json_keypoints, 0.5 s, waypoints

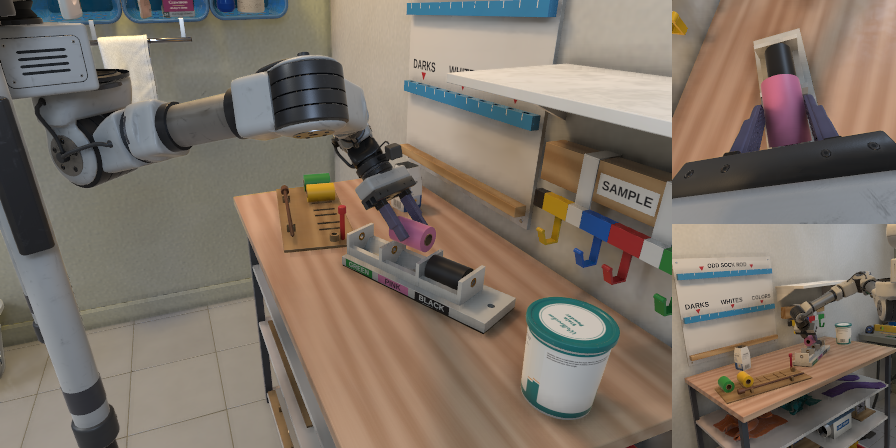R 701 -235 914, 6 -69 -72, -100 -8 -1, 49. Base. Camera 75 -785 1307, 57 71 -42, 77 -63 -3
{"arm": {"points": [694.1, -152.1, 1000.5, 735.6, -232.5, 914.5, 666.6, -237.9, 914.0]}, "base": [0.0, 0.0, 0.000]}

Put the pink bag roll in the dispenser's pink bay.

{"arm": {"points": [694.8, -149.7, 971.8, 733.2, -230.4, 885.7, 670.5, -235.3, 885.3]}, "base": [-0.4, 0.0, 0.000]}
